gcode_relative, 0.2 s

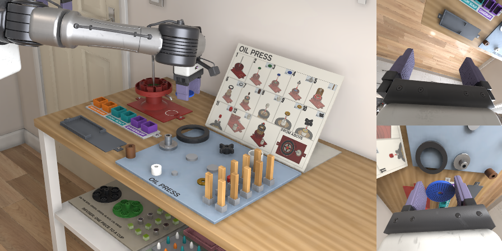R 446 -473 171, -1 0 -100, -100 6 1, 57. L 378 -30 387, 0 0 -100, -12 -99 0, 94. Base. Camera -989 -1202 837, 80 41 -44, 46 -89 1

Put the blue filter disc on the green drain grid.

T1 G91 G1 X27.9 Y33.3 Z21.2 A-0.1 B0.0 C-0.3 S55.4
